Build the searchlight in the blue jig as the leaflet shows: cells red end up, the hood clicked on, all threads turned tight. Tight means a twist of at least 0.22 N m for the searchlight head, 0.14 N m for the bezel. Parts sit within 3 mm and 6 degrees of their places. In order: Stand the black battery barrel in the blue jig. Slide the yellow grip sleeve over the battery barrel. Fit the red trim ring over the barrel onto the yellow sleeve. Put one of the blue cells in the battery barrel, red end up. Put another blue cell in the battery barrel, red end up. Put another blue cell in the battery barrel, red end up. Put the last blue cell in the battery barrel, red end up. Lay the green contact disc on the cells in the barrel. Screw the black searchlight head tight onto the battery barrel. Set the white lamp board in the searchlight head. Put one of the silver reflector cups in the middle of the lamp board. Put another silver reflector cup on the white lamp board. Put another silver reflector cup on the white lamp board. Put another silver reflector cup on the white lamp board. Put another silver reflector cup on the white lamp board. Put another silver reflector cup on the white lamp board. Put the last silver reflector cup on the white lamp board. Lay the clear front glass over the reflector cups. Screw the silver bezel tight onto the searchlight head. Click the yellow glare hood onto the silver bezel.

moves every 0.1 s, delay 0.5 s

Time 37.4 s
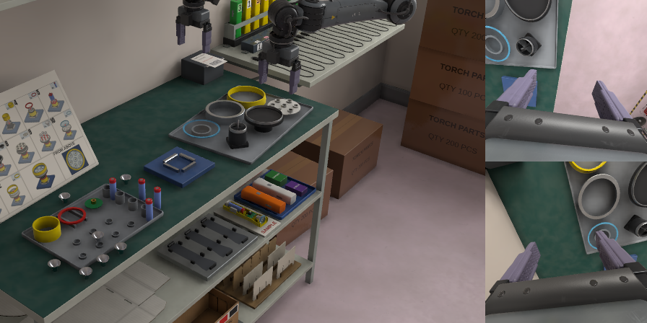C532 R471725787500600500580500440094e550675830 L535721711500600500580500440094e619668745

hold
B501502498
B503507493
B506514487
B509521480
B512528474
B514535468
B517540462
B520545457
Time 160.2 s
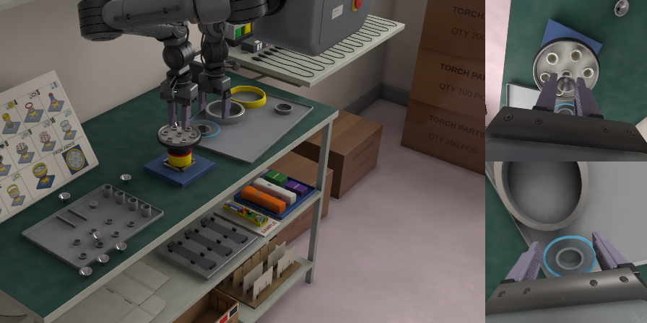C532 R489769757500600499580499440084e532647789 L466746692500600500409500541030e425647638

L500500500500500500503
hold
hold
hold
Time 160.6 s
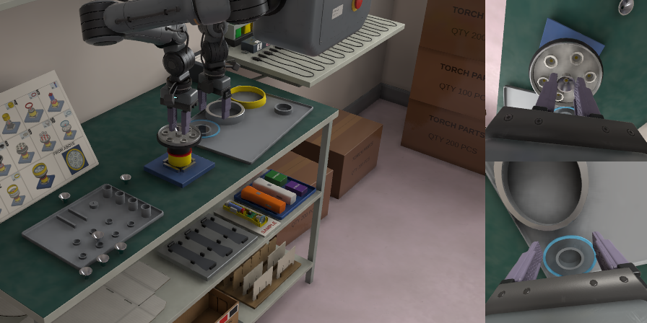C532 R489769757500600499580499440084e532647789 L466749692500600500409500541030e426649638

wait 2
L500488500
L498477499
L484481490
L471493481500500500510e493487472
L464504476e494489467
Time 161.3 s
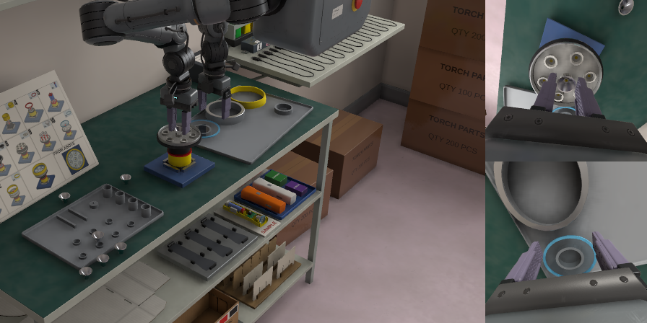C532 R489769757500600499580499440084e532647789 L466749692500600500409500541033e426649638

L462511477
L462516477
L464520477
L467525479
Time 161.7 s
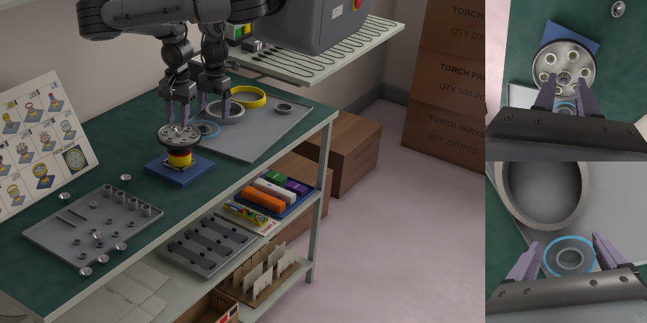C532 R489768757500600499580499440084e532647789 L463743691500600501409499541033e424645635

L470530481
L475535485
L481538488
L489533493e503512506
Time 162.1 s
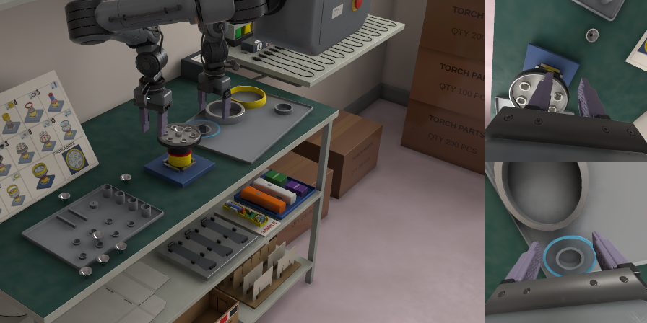C532 R489769757500600499580499440084e532647789 L447747681500600500409500541043e422642620

L495525497e503511507
L498513500e502507504
hold
hold
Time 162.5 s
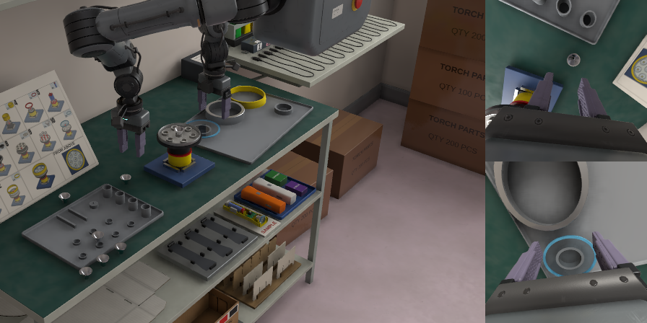C532 R489769757500600499580499440084e532647789 L433760673500600500409500541043e423647613

hold
L499508500499499500496
L498516500
L499517501
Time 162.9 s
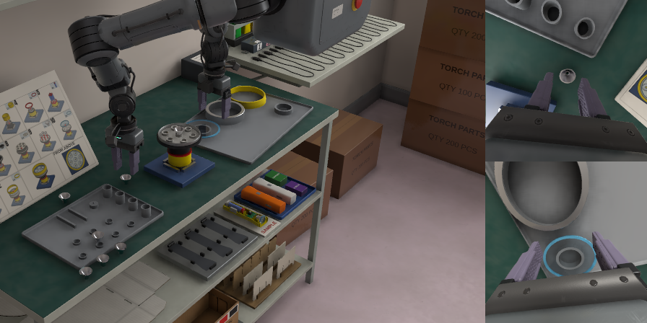C532 R489769757500600499580499440084e532647789 L430771671500600500409500541043e425651615

L500513501
L500507500
L500502500
hold
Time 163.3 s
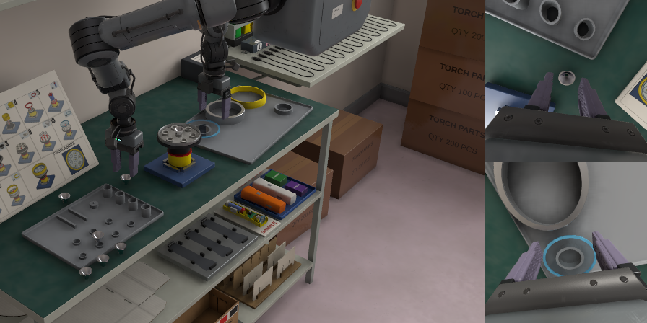C532 R489769757500600499580499440084e532647789 L429773671500600500408500540043e425652616

L500500500500500500489
hold
hold
hold
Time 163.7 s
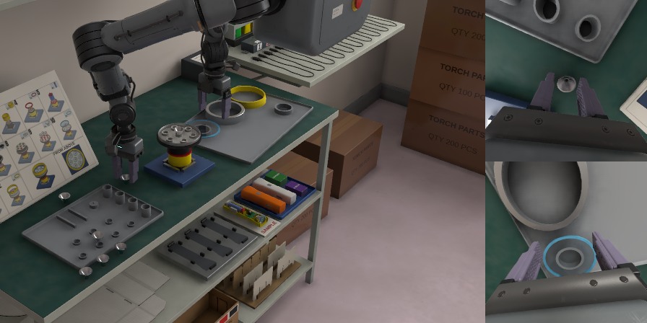C532 R489769757500600499580499440084e532647789 L429778671500600500409500540039e426656618

L500489500500500500496
L501477501
L504466506500498500500
L511459511500495500500e494481497
L518456518500494500500e494481504
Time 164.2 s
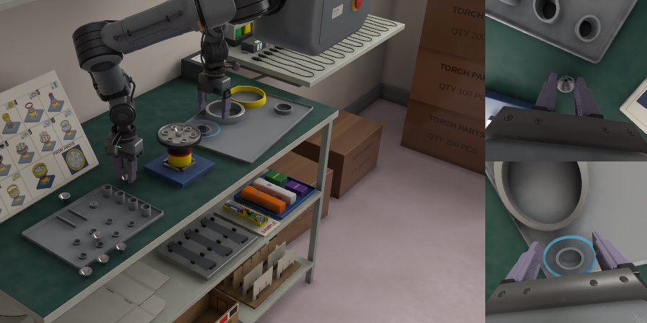C532 R489769757500600499580499440084e532647789 L429778671500600500409500540030e426656618

L523457522500493500500e495485511
L527460525500493499500e496488518
L528463527500494499500
L530465530500494500500
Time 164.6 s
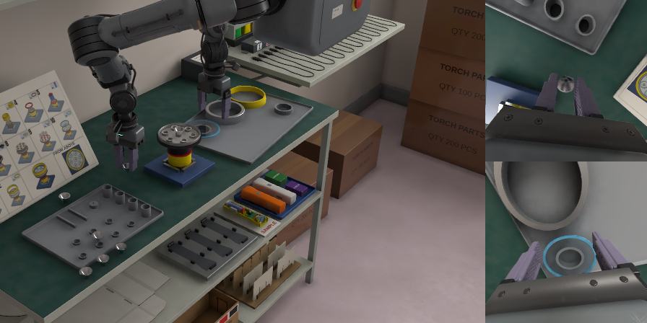C532 R489768757500600499580499440084e532647789 L432764673500600500407500537030e424649615

L532469531499493500500e500491537
L535477534500493500500e502486545
L534487534500494500500e505483549
L525505524500495499500e507492538
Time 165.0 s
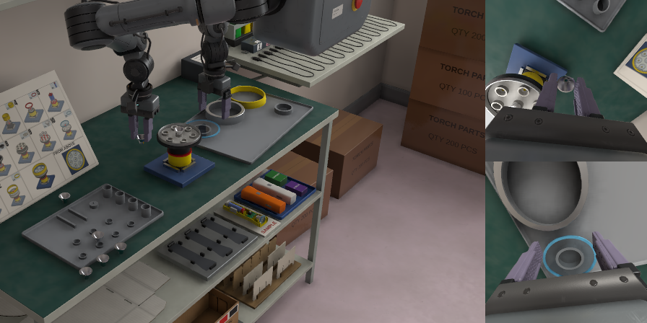C532 R489769757500600499580499440084e532647789 L442748682500600500404500529030e422644619

L513518513500496499500e507505522
L505515504
L501506501500499500500
L500501500
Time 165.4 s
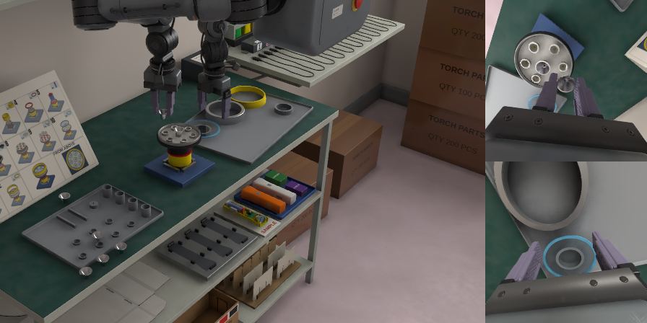C532 R489768757500600499580499440084e532647789 L456736696499600500402499519030e423639635

hold
L500501500
L500507500
L500514500
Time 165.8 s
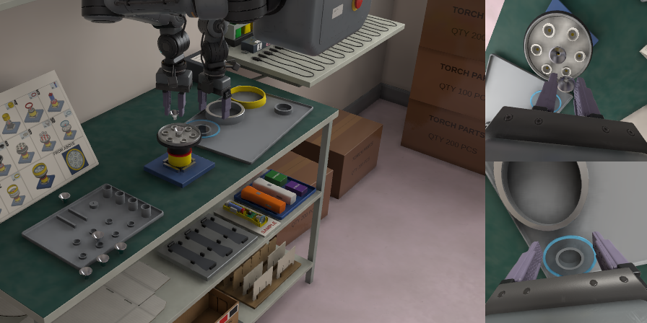C532 R489769757501600499580499440084e532647789 L462741701500600500401500514030e426639646

L500515500
L500512500
L500510500
L500509500
L500505500
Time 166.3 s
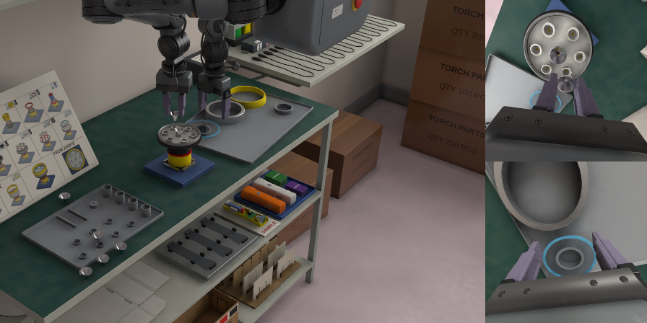C532 R489769757500600499580499440084e532647789 L462742701500600500401500514030e426640647

hold
hold
L500500500500500500510
L500500500500500500503
